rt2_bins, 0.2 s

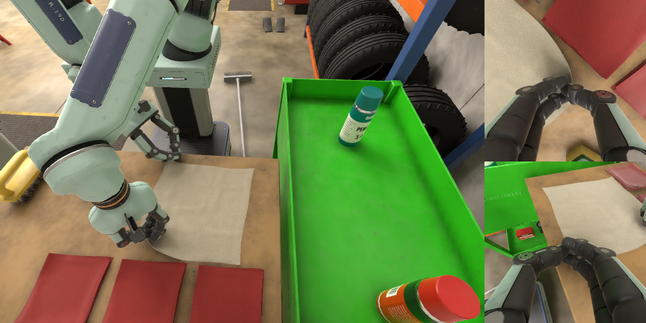R 470 196 829, 30 64 -70, 91 -42 0, 0, tips 0 -4 174, 15 3 176, -15 3 176. L 697 192 821, 0 0 -100, 71 -71 0, 0, tips 0 3 174, 15 -3 177, -15 2 175. Camera 872 433 1345, -60 -6 -80, -8 100 -2

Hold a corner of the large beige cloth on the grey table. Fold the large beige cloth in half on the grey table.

0 128 128 128 128 128 128 255 128 128 128 128 128 128 128 128 128 128 128 128 128 128 128 255 128 128 129 128 128 128 128 127 129
